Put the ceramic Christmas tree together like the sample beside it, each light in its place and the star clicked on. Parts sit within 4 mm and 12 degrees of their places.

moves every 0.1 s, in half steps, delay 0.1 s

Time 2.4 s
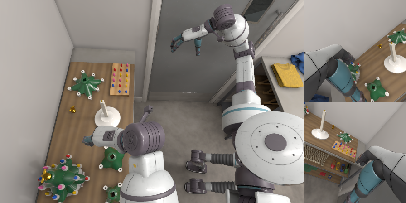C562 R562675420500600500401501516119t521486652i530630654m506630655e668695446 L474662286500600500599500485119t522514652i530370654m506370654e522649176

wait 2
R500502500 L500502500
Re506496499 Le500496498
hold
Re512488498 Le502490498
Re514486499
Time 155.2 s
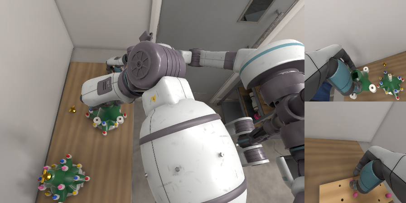C562 R459727407488598483419500558008t521538653i523578656m509554593e592707439 L473615306498599513598500518023t521472653i523414655m509445579e545582199

L458542591e459516579
L459560579500502502500e461526572
L459572571500502502500e466534564
L462588560502504502500e469546550
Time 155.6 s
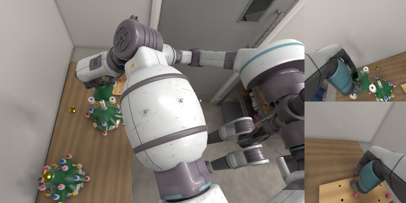C562 R459727407488598483419500558008t521538653i523578656m509554593e592707439 L465621324498599513599500516023t521472653i523414655m509445579e536584217

L467594548e473548538
L472602534502502500500e476554530
L476606526e480556523
L483600517500502502500e485552513
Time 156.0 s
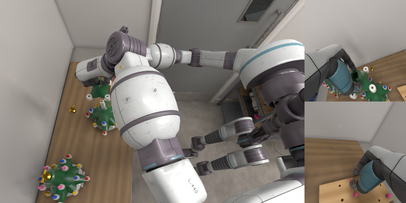C562 R459727407488598483419500558008t521538653i523578656m509554593e592707439 L457639337498599513599500514023t521472653i523414655m509445579e529594228

L491596511500504502500e487550507
L496586506e492546497
L496564502e494534500
L498536500e498520500
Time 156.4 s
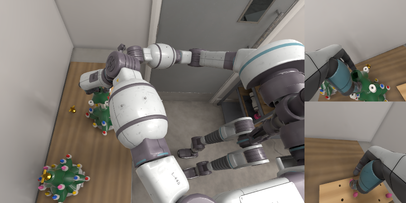C562 R459728407488598483419501558008t521538653i523578656m509554593e592707439 L454661341499599513599500512023t521472653i523414655m509445579e527605230

L500516498
hold
hold
hold
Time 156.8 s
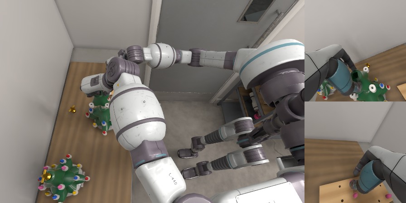C562 R459727407488598483419500558008t521538653i523578656m509554593e592707439 L453667341498599513599500512023t521472653i523414655m509445579e526607230

hold
L500496500
hold
L500498500
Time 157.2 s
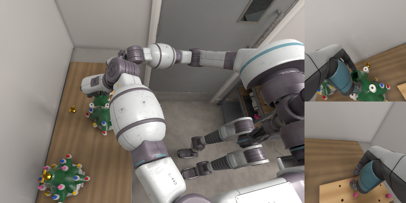C562 R459727407488598483419500558008t521538653i523578656m509554593e592707439 L453667341498599513599500512023t521472653i523414655m509445579e526607230

hold
hold
L500500500
L502502500
L502506500502500500500t503482497
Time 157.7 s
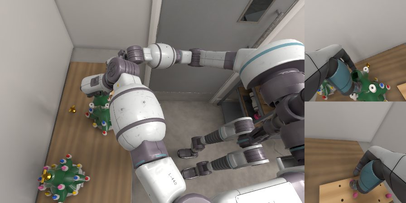C562 R459727407488598483419500558008t521538653i523578656m509554593e592707439 L453667341498599513599500512023t521472653i523414655m509445579e526607230

L500508498
L500508498
L500508500
L502510500
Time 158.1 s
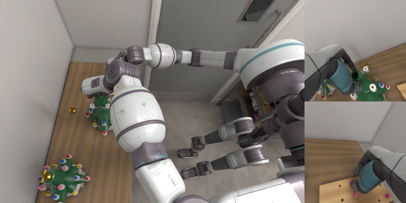C562 R459727407488598483419500558008t521538653i523578656m509554593e592707439 L453669340498599514599500512023t523472653i523414655m509445579e526609229

L502510500
L500508500
L500508500
L500508500
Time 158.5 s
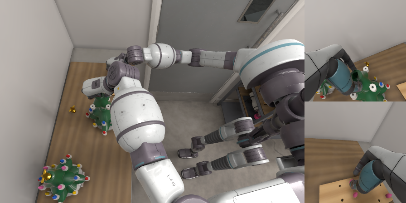C562 R459727407488598483419500558008t521538653i523578656m509554593e592707439 L454671341498599514599500512023t523472653i523414655m509445579e526610229

L500510500
L500510500
L500510500
L500506500
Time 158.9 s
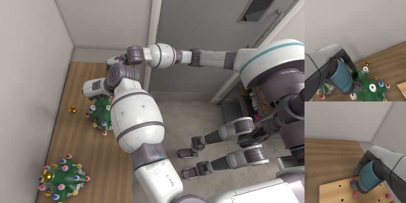C562 R459727407488598483419500558008t521538653i523578656m509554593e592707439 L454674340498599514599500512023t523472653i523414655m509445579e526611229

hold
hold
L500516500e500502502
L500534500e498512502
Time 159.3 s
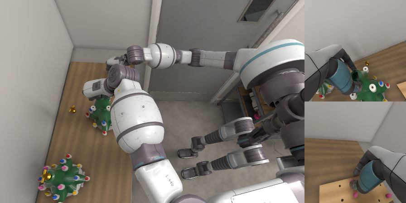C562 R459727407488598483419500558008t521538653i523578656m509554593e592707439 L454674340498599514599500512023t523472653i523414655m509445579e526612229

L500548500t501482496e496524502
L500552500e496528502
L500540500e498520502
L500524500
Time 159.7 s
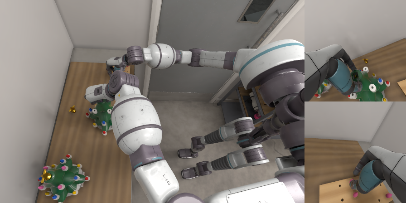C562 R459727407488598483419500558008t521538653i523578656m509554593e592707439 L454685340498599514599500512023t522472653i523414655m509445579e525616230

L500512500
hold
hold
hold
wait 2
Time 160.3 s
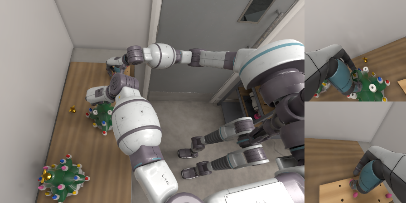C562 R459727407488598483419500558008t521538653i523578656m509554593e592707439 L454687340498599514599500512023t522472653i523414655m509445579e525618230

hold
L500500502
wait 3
L500502500t501491498i501509498
Lt501500500i500501500
Lt500501500i500499500
hold
Lt500501500i500499500
L500500500
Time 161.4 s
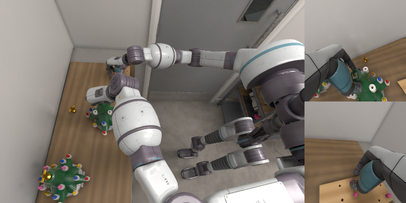C562 R459727407488598483419500558008t521538653i523578656m509554593e592707439 L454687341498599514599500512026t522474653i523411655m509445579e525618230

Lt500504500i500496500
hold
Lm500501502
Lt500501500i499499500m500501507
R500502500 L500486498t500499500m500500507
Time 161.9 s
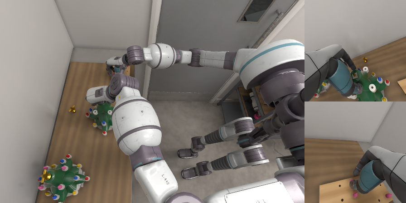C562 R459727407488598483419500558008t521538653i523578656m509554593e592707439 L454687341498599514599500512031t522478653i523408655m509445579e525618230

R500504502 L500462494m500500508
R500506500 L503434490m500500507e507462488
R500506500 L505410486498502500500m499500506e509448485
R502506500 L509396485e511442483
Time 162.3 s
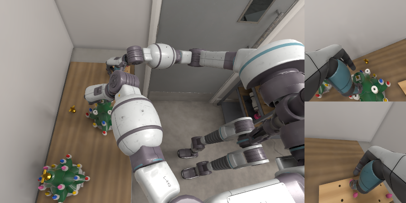C562 R459728407488598483419500558008t521538653i523578656m509554593e592707438 L454680339498599514599500512030t522477653i522407655m509446589e526614228

R502508500 L511396481498502500500m500500502e513442481
R500506500 L514392477498504500500e516440477
R500504500 L518394473e518442475
R500506500502500498500 L526400470496502498500e520448471
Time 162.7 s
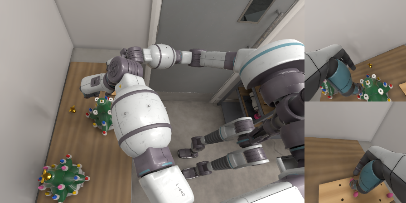C562 R459729407488598483419500558008t521538653i523578656m509554593e593707438 L456660336497599513599501511030t522477653i522407655m509446592e529601224

R498504500 L532400464496502500500e524448468
R500506500 L541408459496504500500e529450460
R502508500 L550418449e531456450
R500506500 L558432442498504498500e536464440
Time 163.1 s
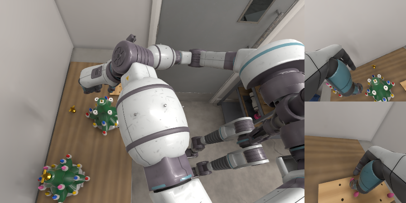C562 R459730407489598483419500558008t521538653i523578656m509554593e592707438 L462638329498599511600501508030t522477653i522407655m509446593e534590216

R500504500 L563450432496504498500e539476430
R498502498 L565474424e543486423
R500506498 L566510418496502498500e544502417
R500502500 L558532418
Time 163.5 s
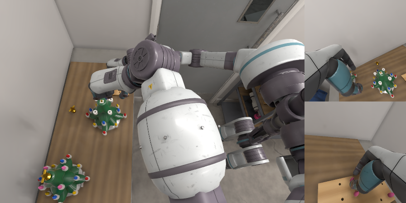C562 R459732408489598483419501558008t521538653i523578656m509554593e593708438 L477625314498600509600501506030t522477653i522407655m509446593e543585202

R500502500 L548554419496504498500
R500504500 L537570424
R498504500 L529580428e539544430
R498506500 L523586431e538546436
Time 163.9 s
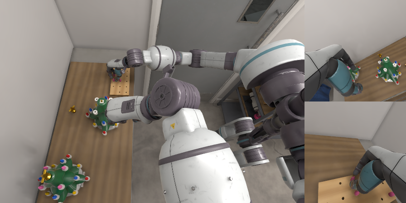C562 R459733407488598483419500558008t521538653i523578656m509554593e593708438 L487635297498600508600502503030t522477653i522407655m509446593e552591184

R500504500 L516588437e536550442
R502506500 L512594441e534554448
R500504502 L506594442e533554452
R500504502 L502592446e531552458
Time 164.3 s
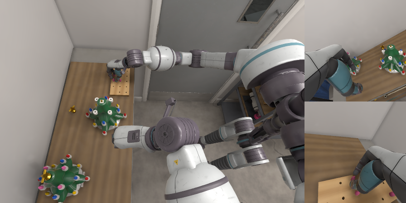C562 R459734407489598483419500558008t521538653i523578656m509554593e593708438 L491654283499600507600501503030t522477653i522407655m509446593e560602172

R500506500 L497590450e528550464
R500506500 L497580458e526542472
L496564466
R500504500 L497540480
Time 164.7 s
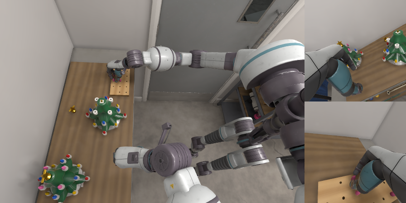C562 R459735407489598483419500558008t521538653i523578656m509554593e594709437 L491673272499600507600501503030t522477653i522407655m509446593e566612164

L499520492
hold
hold
hold
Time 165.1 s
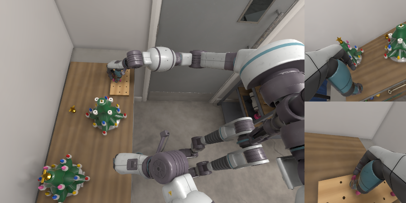C562 R459735407489598483419500558008t521538653i523578656m509554593e594709437 L491678270499600507600501503030t522477653i522407655m509446593e568615162

Rt500504500i501494500
Rt500505500i501493500
Rt500505500i501492499
Rt500505500i501492500
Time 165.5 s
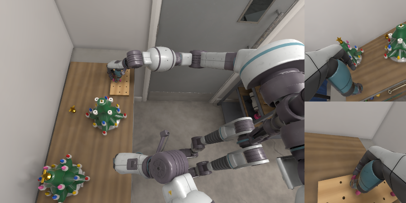C562 R459735407489598483419500558003t521541653i524574656m509554593e594709437 L491678270499600507600501504030t522477653i522407655m509446593e568615162

Rt501503499i501495499m500500499
Rt501507498i502491497m500500497
Rt501511496i502488495m500499496
Rt501513496m500500496
